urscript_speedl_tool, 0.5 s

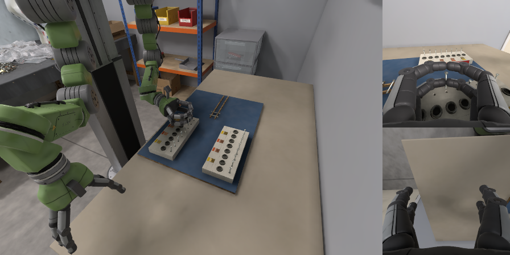R -249 425 185, 16 98 -8, 45 0 90, 126, tips 18 -74 147, 18 74 147, -18 74 147, -18 -74 147. L -21 429 548, 76 12 -64, -65 0 -76, 0, tips 18 7 130, 18 -6 130, -18 -7 131, -18 7 131. Base. Camera 516, -2 66 75, 100 3 0

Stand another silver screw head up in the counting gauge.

speedl(in_tool([0.000, 0.000, 0.000, 0.00, 0.00, 0.00]), a=5) # right
rq_move(0) # right
set_thumb([0.000, 0.000, 0.000]) # right
set_index([0.000, 0.000, 0.000]) # right
set_middle([0.000, 0.000, 0.000]) # right
set_ring([0.000, 0.000, 0.000]) # right
speedl(in_tool([-0.005, 0.004, 0.001, 0.00, 0.03, 0.01]), a=5) # left
rq_move(255) # left
set_thumb([0.000, 0.000, 0.000]) # left
set_index([0.000, 0.000, 0.000]) # left
set_middle([0.000, 0.000, 0.000]) # left
set_ring([0.000, 0.000, 0.000]) # left
set_base([0.000, 0.000, 0.000])
